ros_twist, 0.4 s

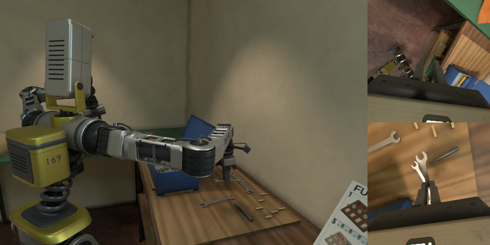R 374 -506 133, 11 -7 -99, -79 -60 -5, 8. L 364 240 254, 25 0 -97, 84 -50 22, 22. Base. Camera -409 -738 549, 85 48 -22, 49 -87 2

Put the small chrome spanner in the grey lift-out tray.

right_twist: {linear: {x: -0.023, y: 0.082, z: 0.035}, angular: {x: -0.07, y: -0.07, z: 0.71}}
right_gripper: {position: 0.000}
left_twist: {linear: {x: 0.000, y: 0.000, z: 0.000}, angular: {x: 0.00, y: 0.00, z: 0.00}}
left_gripper: {position: 0.022}
cmd_vel: {linear: {x: 0.000, y: 0.000}, angular: {z: 0.000}}
